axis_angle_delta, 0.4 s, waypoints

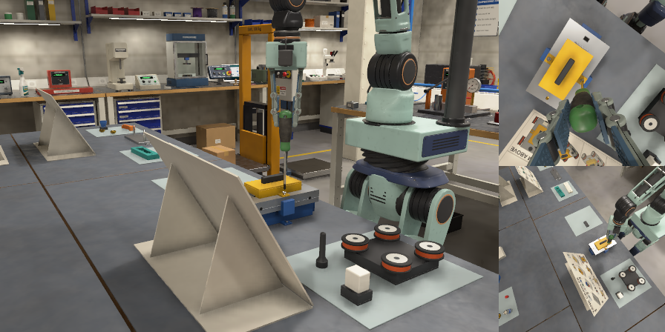R 407 -2 273, -1 0 -100, -75 66 0, 31. Base. Camera 1078 878 442, -52 -81 -26, -84 54 0

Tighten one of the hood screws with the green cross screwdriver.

position: 0.4 -0.2 0.0; rotation: 0.01 0.00 1.00 47.4; gripper: 0.0
base: 0.0 0.0 0.0
